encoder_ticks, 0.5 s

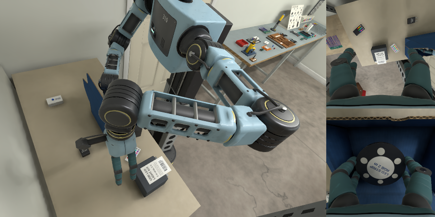R joints 29 6 -72 90 30 -94 -31, 323 47 65, -1 -1 -100, -21 98 -1, 99, tips 19 -57 132, 19 57 132, -19 58 132, -19 -58 132. L joints 13 95 -9 118 -84 92 -63, 378 397 344, 0 0 -100, 0 -100 0, 112, tips 19 66 131, 19 -66 131, -19 -66 131, -19 66 131. Torso joints 840. Base. Camera 441 594 811, -40 -52 -75, -90 39 21
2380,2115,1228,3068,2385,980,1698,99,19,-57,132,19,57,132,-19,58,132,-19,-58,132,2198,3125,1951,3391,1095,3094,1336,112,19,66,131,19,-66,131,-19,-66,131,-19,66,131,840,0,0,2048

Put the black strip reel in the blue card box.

2359,2100,1207,2971,2362,1073,1677,84,19,-54,133,19,52,133,-19,53,133,-19,-53,133,2198,3126,1950,3391,1095,3094,1336,112,19,66,131,19,-66,131,-19,-66,131,-19,66,131,840,0,0,2048
